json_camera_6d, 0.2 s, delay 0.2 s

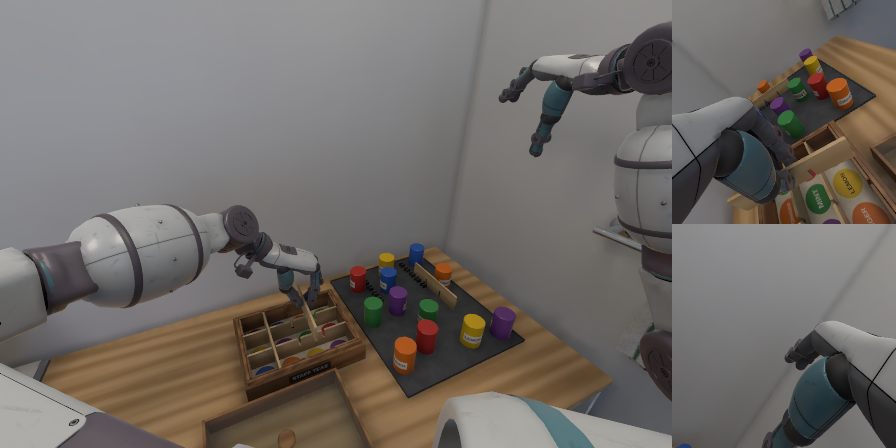R 374 -208 620, -5 45 89, -12 -89 44, 119, tips 21 -14 152, 30 130 154, 6 130 155. L -78 181 748, 8 86 50, -91 26 -31, 0, tips 21 -48 153, 34 -67 155, 9 -68 154. Base. Camera 663, -3 -88 -48
{"right": {"position": [0.374, -0.208, 0.620], "rotation": [-0.991, 0.090, -0.096, -0.124, -0.888, 0.443], "gripper": 0.119, "thumb": [0.021, -0.014, 0.152], "index": [0.030, 0.130, 0.154], "middle": [0.006, 0.130, 0.155]}, "left": {"position": [-0.078, 0.181, 0.748], "rotation": [0.399, 0.434, -0.808, -0.914, 0.261, -0.311], "gripper": 0.000, "thumb": [0.021, -0.048, 0.153], "index": [0.034, -0.067, 0.155], "middle": [0.009, -0.068, 0.154]}, "base": [0.000, 0.000, 0.000]}

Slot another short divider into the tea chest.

{"right": {"position": [0.374, -0.208, 0.620], "rotation": [-0.991, 0.091, -0.095, -0.124, -0.887, 0.444], "gripper": 0.119, "thumb": [0.021, -0.014, 0.152], "index": [0.030, 0.130, 0.154], "middle": [0.006, 0.130, 0.155]}, "left": {"position": [-0.105, 0.211, 0.752], "rotation": [0.398, 0.430, -0.810, -0.915, 0.256, -0.313], "gripper": 0.000, "thumb": [0.024, -0.068, 0.145], "index": [0.031, -0.055, 0.150], "middle": [0.008, -0.059, 0.150]}, "base": [0.000, 0.000, 0.000]}
